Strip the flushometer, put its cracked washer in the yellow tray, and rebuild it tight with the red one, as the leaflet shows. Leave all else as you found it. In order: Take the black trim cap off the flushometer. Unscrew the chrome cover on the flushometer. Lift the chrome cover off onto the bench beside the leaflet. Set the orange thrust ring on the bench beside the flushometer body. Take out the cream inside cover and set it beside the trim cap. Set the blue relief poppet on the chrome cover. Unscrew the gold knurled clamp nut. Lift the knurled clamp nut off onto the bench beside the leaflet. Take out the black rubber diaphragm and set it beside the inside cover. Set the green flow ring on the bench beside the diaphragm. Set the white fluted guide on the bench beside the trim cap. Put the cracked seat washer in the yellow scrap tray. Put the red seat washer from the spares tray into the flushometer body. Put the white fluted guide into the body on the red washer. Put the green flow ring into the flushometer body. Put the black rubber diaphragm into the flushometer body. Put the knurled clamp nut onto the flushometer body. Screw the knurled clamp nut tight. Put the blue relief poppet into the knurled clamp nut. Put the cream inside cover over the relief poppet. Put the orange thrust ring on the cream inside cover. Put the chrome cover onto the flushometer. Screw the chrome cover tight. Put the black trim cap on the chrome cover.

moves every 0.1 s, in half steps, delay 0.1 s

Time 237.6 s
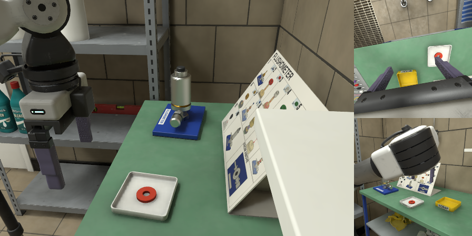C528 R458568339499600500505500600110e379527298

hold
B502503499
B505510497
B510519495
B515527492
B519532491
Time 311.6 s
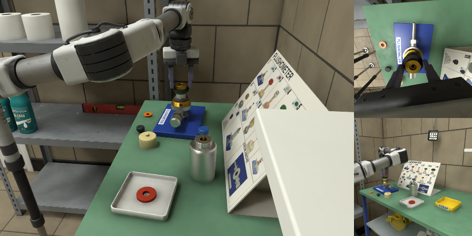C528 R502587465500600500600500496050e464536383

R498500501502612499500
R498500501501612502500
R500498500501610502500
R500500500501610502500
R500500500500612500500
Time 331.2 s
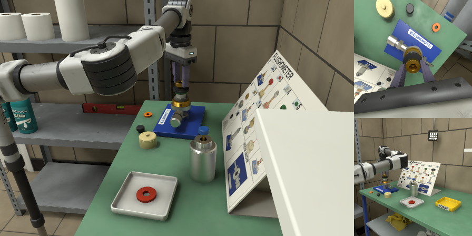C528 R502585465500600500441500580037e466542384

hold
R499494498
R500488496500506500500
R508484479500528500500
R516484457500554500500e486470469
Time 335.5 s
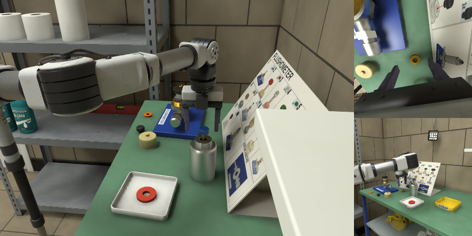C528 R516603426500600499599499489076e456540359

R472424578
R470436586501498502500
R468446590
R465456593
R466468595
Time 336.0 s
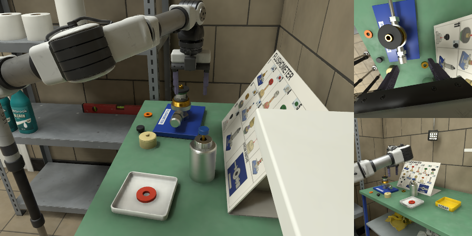C528 R509583447500600500599500490076e459530372

R472490578
R481508554
R491516527
R498514508
hold
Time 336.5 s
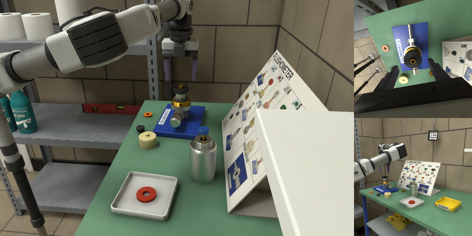C528 R502581465500600499599500489076e462528384

R500502500
hold
hold
R500518500500500500497
R500536500
R502538499
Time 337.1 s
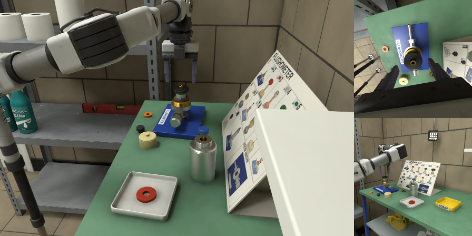C528 R502583465500600500599500489076e463529383

R502526499500500500497
R500512500
R500504500500500500497
hold
R500500500500500500497
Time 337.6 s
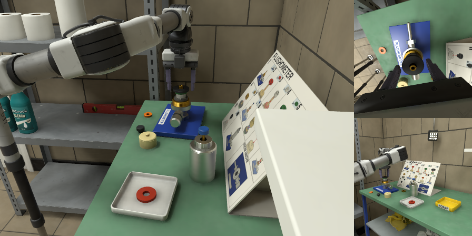C528 R502589465500600500599500490067e463532383

hold
R500500500500500500497
hold
R500500500500500500497
hold
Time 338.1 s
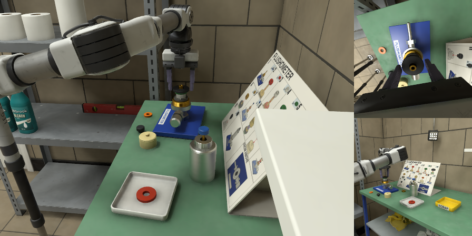C528 R502589465500600500599500490061e463532383

R500500500500500500497
hold
R500500500500500500497
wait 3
R500480500
R498460497
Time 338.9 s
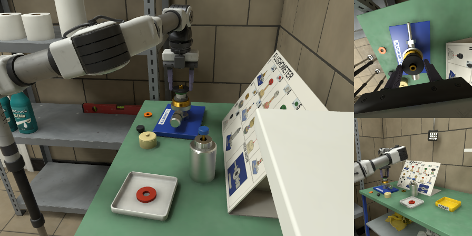C528 R502589465500600500599500490055e463532383

R491458477
R484472454
R475496428
R469520411
R468536405
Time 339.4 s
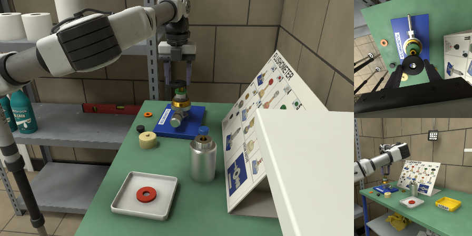C528 R499582456500600500599500490055e459528374

R469544407
R469550411
R470554413
R471558414
R473560416
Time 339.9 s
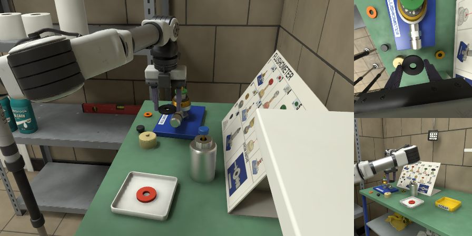C528 R491594431500600500599500490055e448533351

R473566421
R474570427
R481570441
R488566461
R494554478
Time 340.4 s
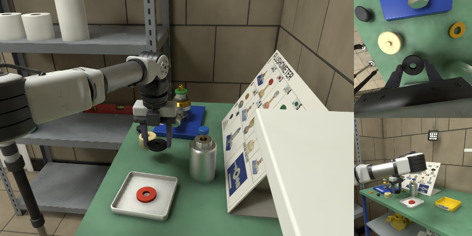C528 R485612411500600500599500490055e436542335

R499538494
R500518500
hold
R500502500
hold
R500500500
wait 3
R500500500500500500517
hold
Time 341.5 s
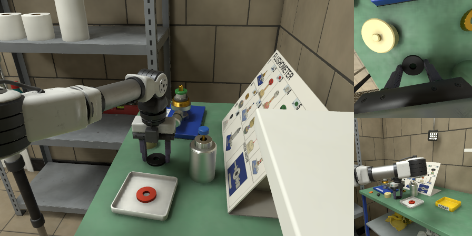C528 R484620408500600500599500490055e435546333

hold
hold
hold
hold
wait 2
R500490500
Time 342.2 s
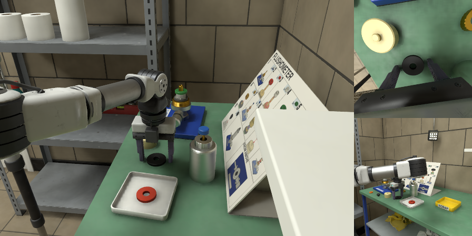C528 R484620408500600500599500490072e435546333

R500478504499500498497
R506460522
R513444541
R521434562
R527434575
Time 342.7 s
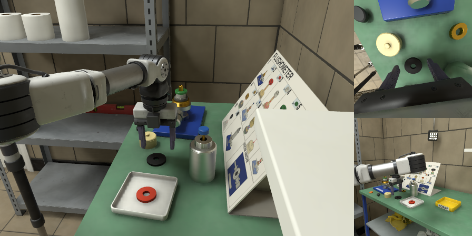C528 R486610415501600500599499490072e437542336

R526436582
R527438584
R529440586
R530442587500500500497
R531444589
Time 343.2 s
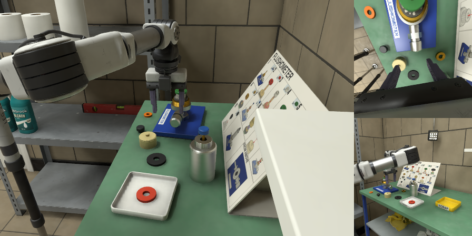C528 R493593437500600499599500490066e451533354

R531448589500500500497
R531452589
R530458587502500499500
R524476570
R517496548
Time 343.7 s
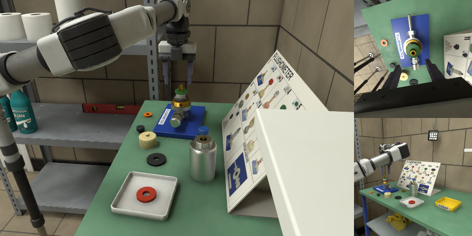C528 R501580461500600500599500489063e460528377

R509508523
R502510508
R500506500
hold
hold
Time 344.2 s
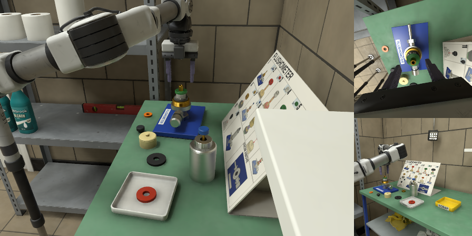C528 R502582465500600500599500489063e462529384

hold
R500524500
R500546500
R502548499
R502534499
R500516500
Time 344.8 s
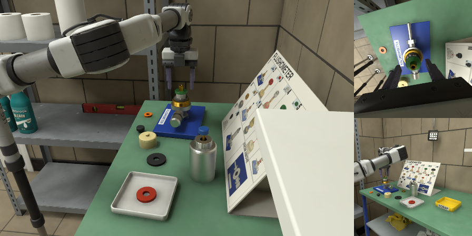C528 R502588465500600500599500490063e463532383

R500506500
hold
R500500500500500500467
hold
hold
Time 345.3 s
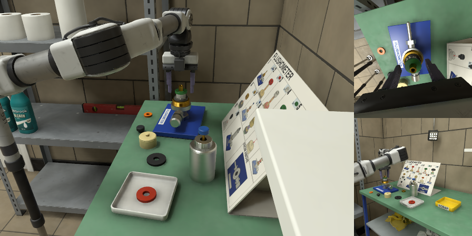C528 R502591465500600500599500489063e463533383

hold
hold
hold
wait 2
R500472500
R498444497
